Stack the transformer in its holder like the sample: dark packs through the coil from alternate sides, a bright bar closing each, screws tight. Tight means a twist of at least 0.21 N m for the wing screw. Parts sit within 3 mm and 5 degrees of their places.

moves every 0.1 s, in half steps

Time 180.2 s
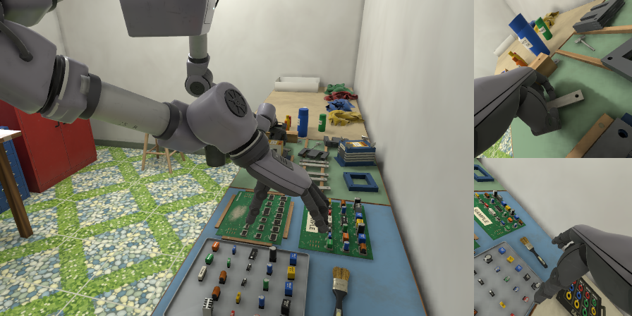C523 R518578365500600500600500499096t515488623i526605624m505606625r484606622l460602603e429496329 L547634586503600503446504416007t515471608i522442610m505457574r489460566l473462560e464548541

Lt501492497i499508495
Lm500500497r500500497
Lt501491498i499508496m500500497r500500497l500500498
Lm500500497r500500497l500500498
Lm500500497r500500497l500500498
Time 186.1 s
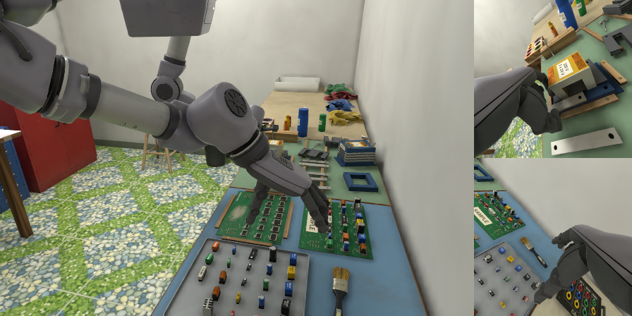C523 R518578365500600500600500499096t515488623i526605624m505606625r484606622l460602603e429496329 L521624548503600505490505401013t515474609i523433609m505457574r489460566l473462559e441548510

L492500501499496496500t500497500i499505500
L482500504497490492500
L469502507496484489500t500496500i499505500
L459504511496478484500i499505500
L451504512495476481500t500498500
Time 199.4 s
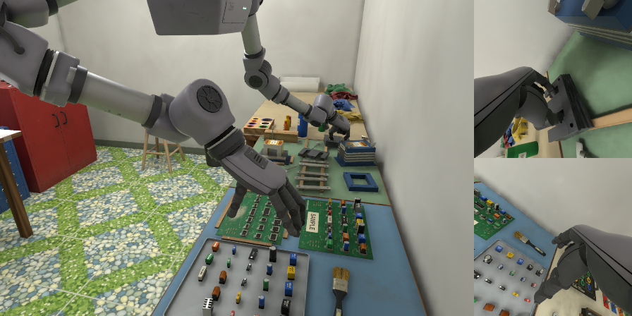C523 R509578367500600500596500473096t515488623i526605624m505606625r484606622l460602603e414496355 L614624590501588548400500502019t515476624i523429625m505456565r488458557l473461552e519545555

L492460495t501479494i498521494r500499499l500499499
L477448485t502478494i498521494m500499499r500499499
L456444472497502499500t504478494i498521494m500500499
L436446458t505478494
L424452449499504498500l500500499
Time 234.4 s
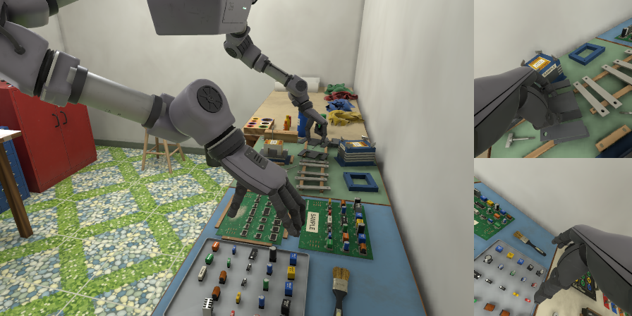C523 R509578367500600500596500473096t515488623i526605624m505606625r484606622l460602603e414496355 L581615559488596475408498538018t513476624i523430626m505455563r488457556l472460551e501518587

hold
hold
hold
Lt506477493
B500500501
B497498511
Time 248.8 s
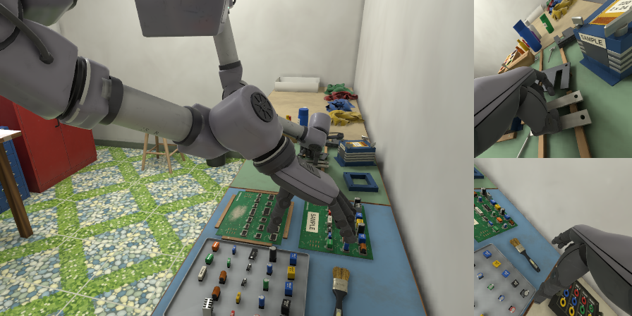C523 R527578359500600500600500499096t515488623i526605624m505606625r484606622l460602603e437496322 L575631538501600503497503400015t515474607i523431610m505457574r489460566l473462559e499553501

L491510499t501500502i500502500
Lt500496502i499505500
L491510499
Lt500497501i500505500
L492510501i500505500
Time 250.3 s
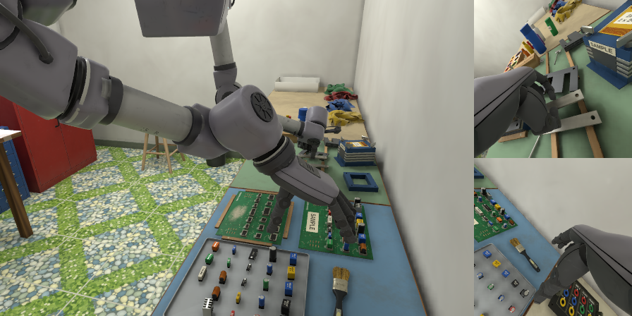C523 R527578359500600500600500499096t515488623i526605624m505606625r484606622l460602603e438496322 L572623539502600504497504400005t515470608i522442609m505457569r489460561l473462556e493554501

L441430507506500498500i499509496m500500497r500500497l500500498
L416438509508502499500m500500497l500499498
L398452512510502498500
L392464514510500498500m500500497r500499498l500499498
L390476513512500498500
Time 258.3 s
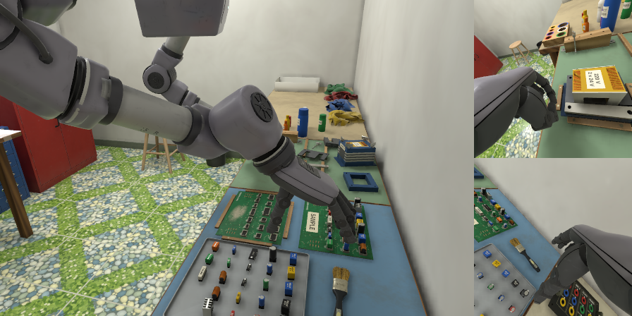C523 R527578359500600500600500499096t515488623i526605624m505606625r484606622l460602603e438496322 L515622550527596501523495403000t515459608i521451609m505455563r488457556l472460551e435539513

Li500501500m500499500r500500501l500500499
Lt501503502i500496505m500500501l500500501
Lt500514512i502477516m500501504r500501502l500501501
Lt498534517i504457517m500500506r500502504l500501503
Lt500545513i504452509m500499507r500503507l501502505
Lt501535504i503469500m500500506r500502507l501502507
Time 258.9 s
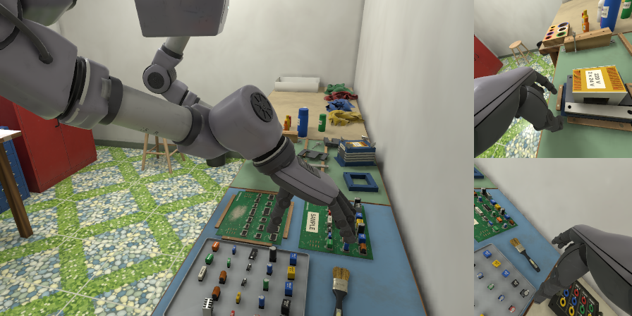C523 R527578359500600500600500499096t515488623i526605624m505606625r484606622l460602603e438496322 L515622550527596501523495403043t513491625i524410628m505455569r489459561l473461554e435539513

Lt502521498i502486497m500501505r500501505
hold
Lt500504499i500497499m500501502l500500501
L500498500t500497501i500501500
L501482504t500492501i500505500
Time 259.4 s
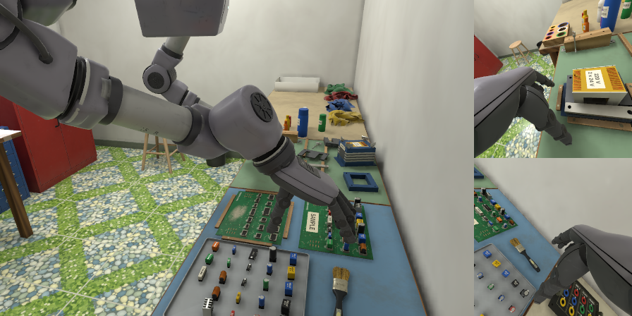C523 R527578359500600500600500499096t515488623i526605624m505606625r484606622l460602603e438496322 L515622550527596501523495403069t515511623i526397625m505456574r489460566l473463559e435539513

L505464509501504502500t500489501i499508500
L517450528499514504500t499489500i499507499
L530444547499526509500t500489500
L541454566500538513500t500489500i500506499
L551468575500548517500t500489500i499507500
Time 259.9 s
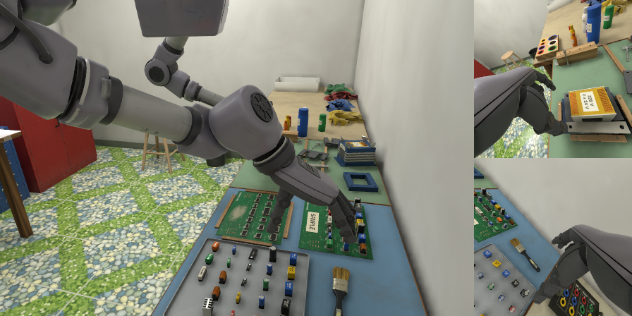C523 R527578359500600500600500499096t515488623i526605624m505606625r484606622l460602603e438496322 L521610560521598497505495400046t515494625i524409626m505457574r489460566l473463559e435534530

L554480578501550519500t500489500i499510500
L551486575502548516500t500491500i499511500
L542492563503540514500t500498500i499511500
L533494550503530509500t500499500i500505500
L524496536504520505500i500504500
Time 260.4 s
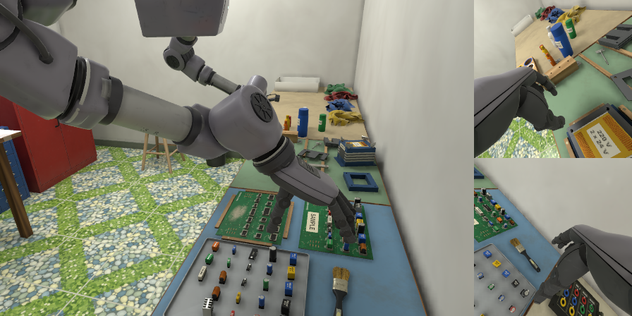C523 R527578359500600500600500499096t515488623i526605624m505606625r484606622l460602603e438496322 L533606577504600493466495406028t515484625i523424626m505457574r489460566l473463559e446525556

L515498524503512503500t500498500
L506500511501506502500t500499500i500503500
Lt500494499i499507499m500500498r500499499l500500499
Lt500499500i500501500m500499500r500500501l500500501
Lt500499500i500498500m500500501r500500501
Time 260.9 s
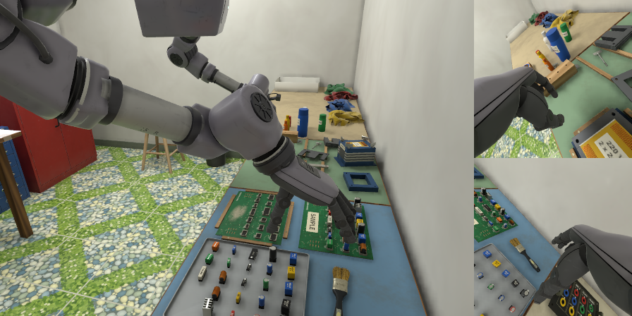C523 R527578359500600500600500499096t515488623i526605624m505606625r484606622l460602603e438496322 L535606581502600494461495408022t515480624i523430625m505456573r489460565l473463559e448523559

Lm500500501r500500501l500500501
hold
L500502500
hold
hold
hold
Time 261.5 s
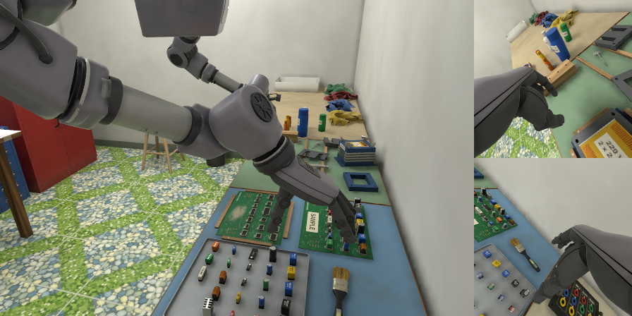C523 R527578359500600500600500499096t515488623i526605624m505606625r484606622l460602603e438496322 L535606581503600494461495408025t515481624i523426625m505456574r489460566l473463560e448524559

B499502497
B498508487
L500500500 B496516473
B495523458
B494529447
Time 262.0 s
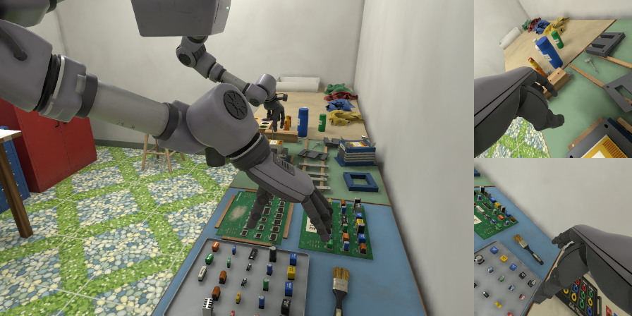C523 R516578362500600500599500489096t515488623i526605624m505606625r484606622l460602603e427496332 L546606581502600494452495412025t515481624i523426625m505456574r489460566l473463560e456524566

B492535438
B491539432
B492540429
B492541427
B492539431
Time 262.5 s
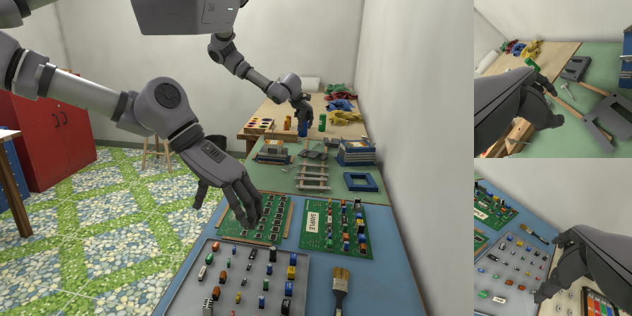C523 R490578375500600500593500463096t515488623i526605624m505606625r484606622l460602603e396496368 L576606579500600494431496428025t515481624i523426625m505456574r489460566l473463560e484524587

B492536437
B494530447
B495524456
B496517469
B498509484
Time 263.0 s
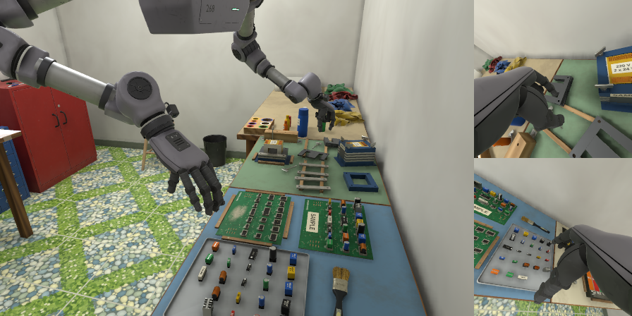C523 R475579387500600500585500448096t515488623i526605624m505606625r484606622l460602603e380496400 L595606574499600494420495441025t515481624i523426625m505456574r489460566l473463560e508524599

hold
hold
hold
hold
hold
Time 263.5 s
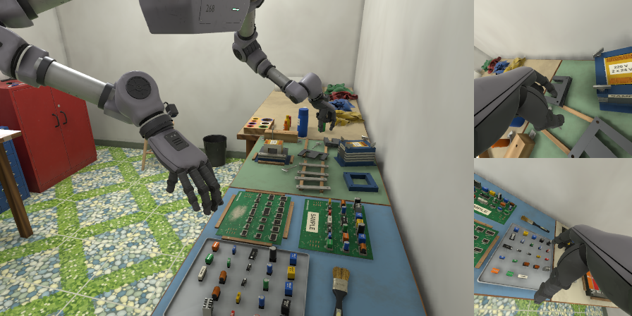C523 R475578387500600500585500448096t515488623i526605624m505606625r484606622l460602603e380496401 L595606574499600493420495441025t515481624i523426625m505456574r489460566l473463560e509524599

hold
L507500506503506501500
L515500512503512503500
L526506518506520504500
L532514524508528505500
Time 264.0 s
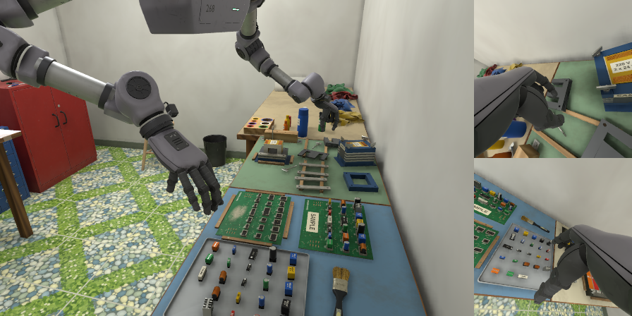C523 R475578387500600500585500448096t515488623i526605624m505606625r484606622l460602603e380496401 L599608577496600497413495451025t515481624i523426625m505456574r489460566l473463560e512523600

L538522529511538507500
L544526533515544505500
L545532535516544503500
L542534534514544503500
L534532528512536504500
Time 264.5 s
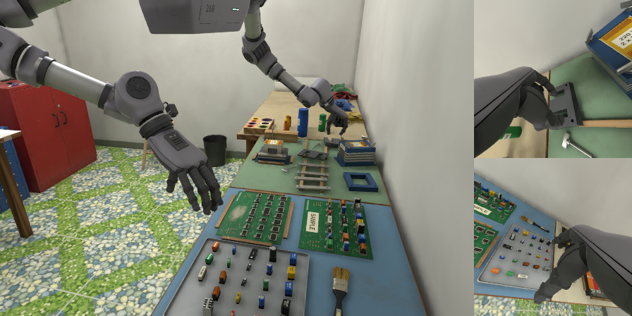C523 R475578387500600500585500448096t515488623i526605624m505606625r484606622l460602603e380496401 L610616587493599513401495488025t515481624i523426625m505456574r489460566l473463560e519526596

L528528524511528500500
L518524515508518499500
L512522510504510501500
L506512504
L503504501500502500500
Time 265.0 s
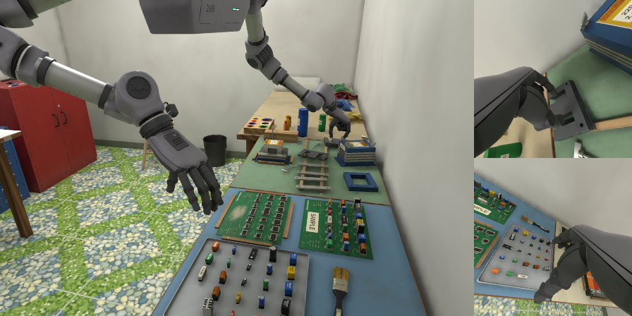C523 R475578387500600500585500448096t515488623i526605624m505606625r484606622l460602603e380496401 L614621590494598518400494500025t515481624i523426625m505456574r489460566l473463560e523531591

hold
hold
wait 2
L499514498
L501528497502498499500
L501528497
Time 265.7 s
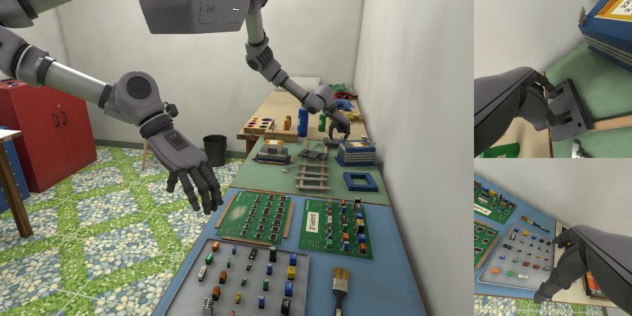C523 R475578387500600500585500448096t515488623i526605624m505606625r484606622l460602603e380496401 L614624590494598518400495499025t515481624i523426625m505456574r489460566l473463560e523533588

L499522498
L498514501
hold
Lt500501500
hold
Lt500498500i500501500
Lt500495500i500505500
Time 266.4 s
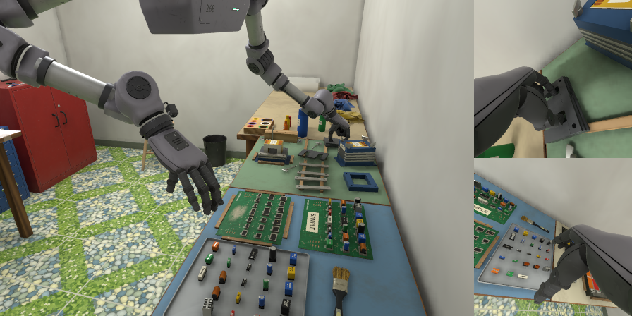C523 R475578387500600500585500448096t515488623i526605624m505606625r484606622l460602603e380496401 L614627589495598519400495499024t515480624i523426625m505456574r489460566l473463560e523536585

hold
Lt500495500i500502500
Lt500497499i500503499r500500499l500500499
Lt500493498i499508498m500500497r500500497l500500498
Lt500492498i499509498l500500497
Lt501492498m500500497r500500497
Lt501492499m500500497r500500497l500500497
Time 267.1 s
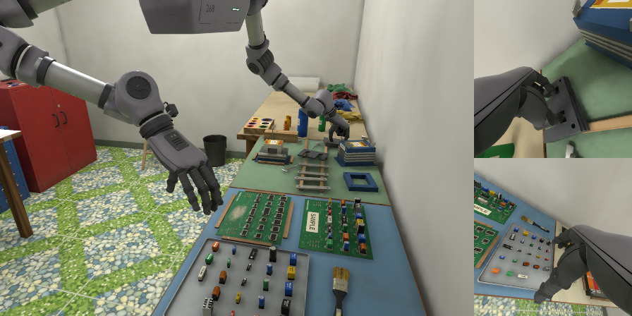C523 R475578387500600500585500448096t515488623i526605624m505606625r484606622l460602603e380496401 L614627589495598519400495499019t515477624i523429625m505456571r489460563l473463557e523536585

L501496502m500500497
L501494502m500500497r500500497l500500498
L500494500m500500497r500500497l500500498
hold
Lm500500497r500499497l500499498
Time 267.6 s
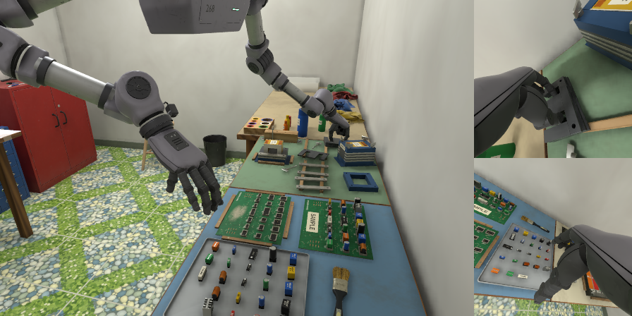C523 R475578387500600500585500448096t515488623i526605624m505606625r484606622l460602603e380496401 L614626589495598519400495499019t515477624i523429625m505456567r489460559l473463554e523535586

hold
L503496501t502490498i499511498m500500497
L502486499t503482495i499517495m500499499r500498500l500499499
L499470498t503478494i498522494m500499499r500498500
L494456489t503478494i498522493m500499499r500499499l500499499
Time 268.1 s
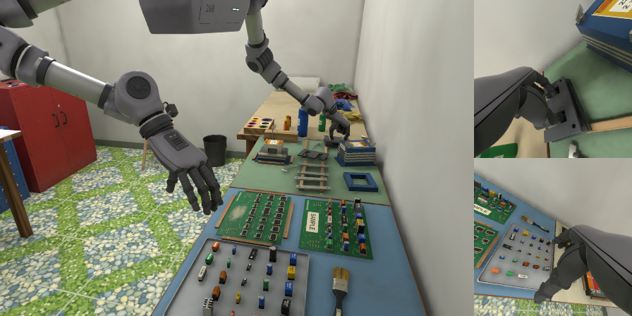C523 R475578387500600500585500448096t515488623i526605624m505606625r484606622l460602603e380496401 L614623589495598519400495499018t515476624i523429625m505455564r488457557l473461552e523533589

L488444479t503477494i498523493l500499499
L484438468r500500499
L483438464
L487452471
L491468480
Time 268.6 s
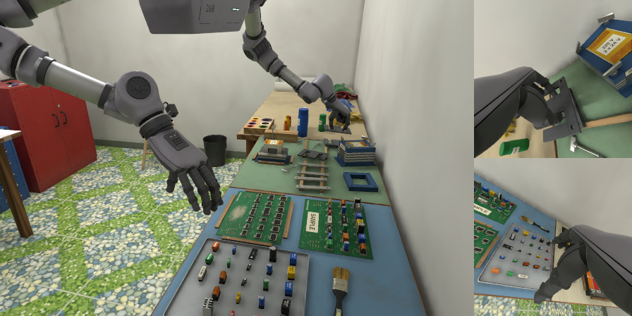C523 R475578387500600500585500448096t515488623i526605624m505606625r484606622l460602603e380496401 L610608581495598519400495499018t514476624i523430626m505455563r488457556l472460551e520523599

L497486491
hold
hold
L500498500
Lt505477493 B500499500
B496495500
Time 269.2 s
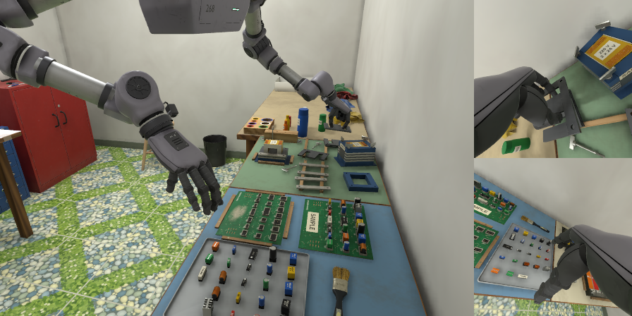C523 R475578387500600500585500448096t515488623i526605624m505606625r484606622l460602603e380496401 L609607580495598519400495499018t514476624i523430626m505455563r488457556l472460551e520521600

B488487501
B479477501
B471469501
B465463501
B461457501
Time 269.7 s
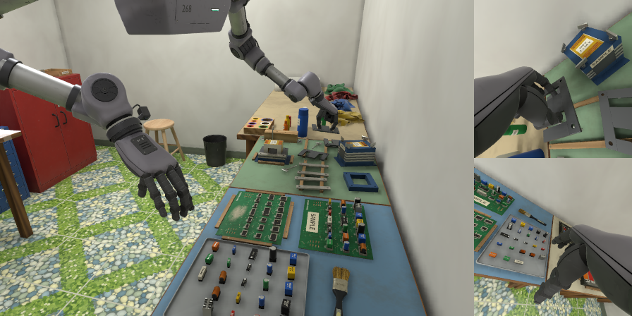C523 R458578382500600500586500448096t515488623i526605624m505606625r484606622l460602603e363496396 L592606576495598519400495499018t514475624i523429626m505455563r488457556l472460551e503521596

B458454501
B457453501
B458454501
B462459501
Lt505478493 B466464501
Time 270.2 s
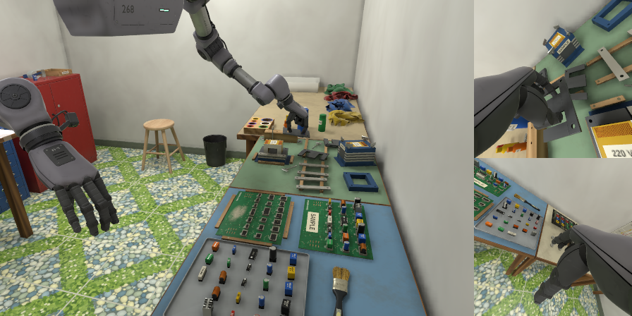C523 R426578372500600500586500448096t515488623i526605624m505606625r484606622l460602603e331496386 L559607566494598519400495498018t514475624i523429626m505455563r488457556l472460551e470521586

B472470501
B479477501
B487485501
hold
hold
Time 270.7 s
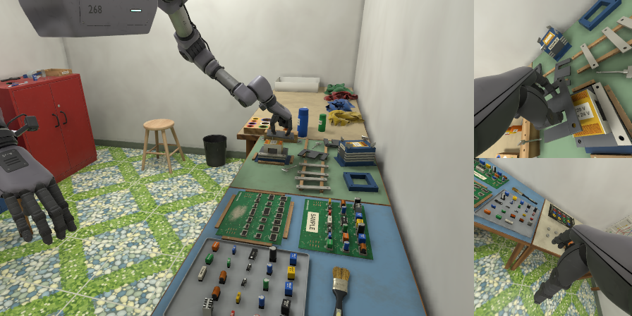C523 R412578368500600500586500449096t515488623i526605624m505606625r484606622l460602603e317496382 L544607562494598519400495498018t515476624i523429626m505455563r488457556l472460551e455521582

hold
hold
hold
hold
L499496498
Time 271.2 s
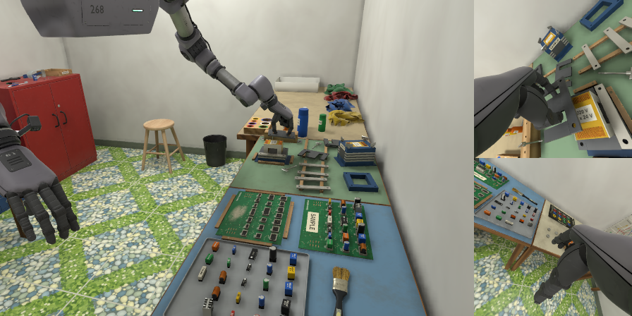C523 R413578368500600500586500449096t515488623i526605624m505606625r484606622l460602603e317496382 L545607563494598519400495498018t515476624i523429626m505455563r488457556l472460551e456521582

L494490489499502498500
L487482475
L477478453499506496500
L468480435497508492500
L458490420495510491500
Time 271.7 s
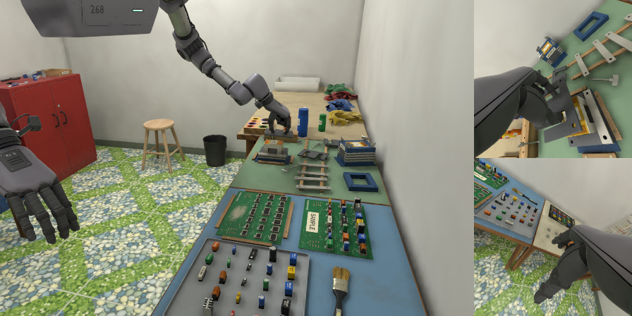C523 R413578368500600500586500449096t515488623i526605624m505606625r484606622l460602603e317496382 L540602553499598518400498502018t515476624i523429626m505455563r488457556l472460551e451521583

L455506418495512491500
L462534426495510493500
L473558444496508495500
L483568464
L491564486499502498500
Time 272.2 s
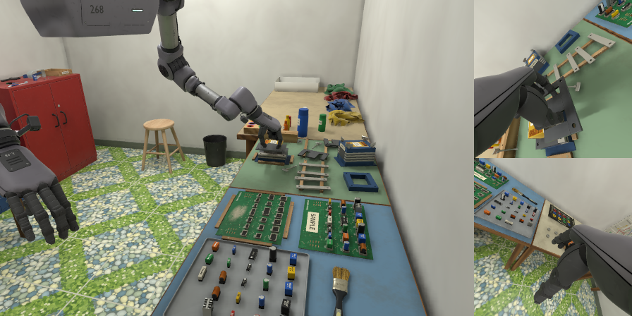C523 R412578368500600500586500449096t515488623i526605624m505606625r484606622l460602603e317496382 L531613536506599514401504510018t515476624i523429626m505455563r488457556l472460551e436537565

L499544503
L504524511
L503508509
L501500504
hold
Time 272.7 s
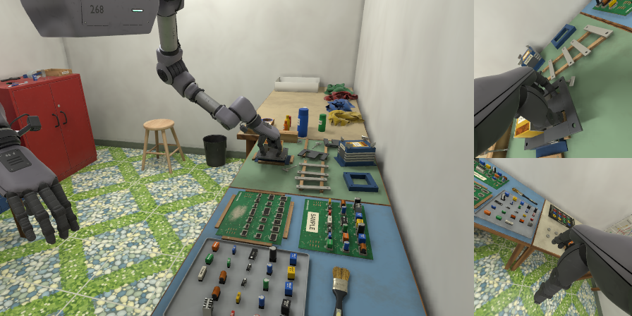C523 R413578368500600500586500449096t515488623i526605624m505606625r484606622l460602603e317496382 L531620537506599514401505510018t515476624i523429626m505455563r488457556l472460551e436540562

hold
hold
hold
L502498499
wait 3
L502498510499502498500
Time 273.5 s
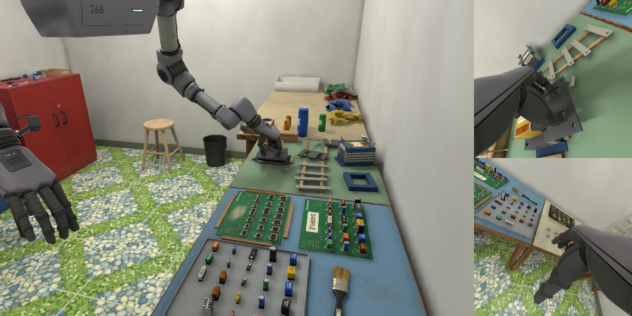C523 R413578368500600500586500449096t515488623i526605624m505606625r484606622l460602603e317496382 L531620537506599514401505510018t515476624i523429626m505455563r488457556l472460551e436540562

L503496520
L507496531502502499500
L510498533
L508498529
L505498526
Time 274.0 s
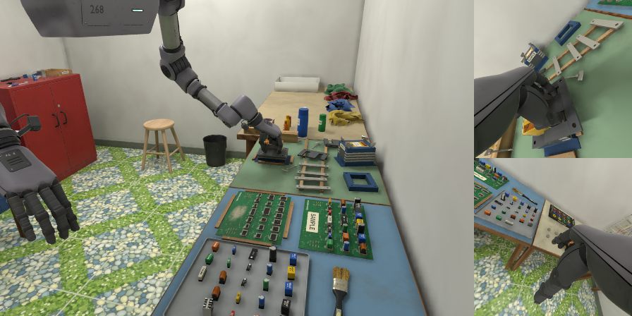C523 R413578368500600500586500449096t515488623i526605624m505606625r484606622l460602603e317496382 L533620544507599515401505512018t515476624i523429626m505455563r488457556l472460551e439536567

L504498516
L502498506
hold
hold
L500500500t502483496i498518495
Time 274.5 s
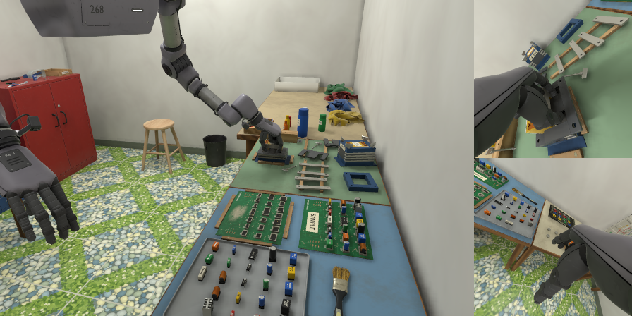C523 R413578368500600500586500449096t515488623i526605624m505606625r484606622l460602603e317496382 L534620547507599515401505512018t515476624i523429626m505455563r488457556l472460551e439535569

Lt501494499i500506499
Lt500501500i500499500
hold
Li500499500
Lt500501500i500499500
Lt500503500i500497500
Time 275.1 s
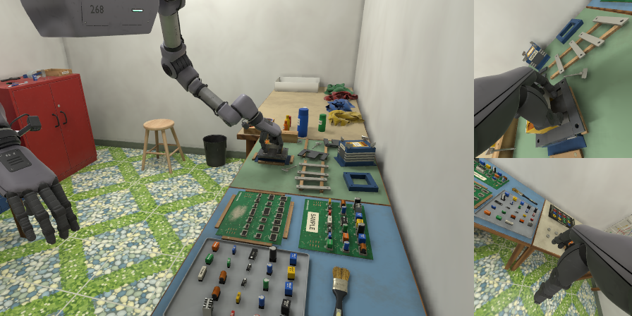C523 R413578368500600500586500449096t515488623i526605624m505606625r484606622l460602603e317496382 L534620547507599515401505512021t515477624i523427626m505455563r488457556l472460551e439535569

Lt500504500i500497500
hold
hold
L499500498
L498490490498502501500
L496482478494502502500
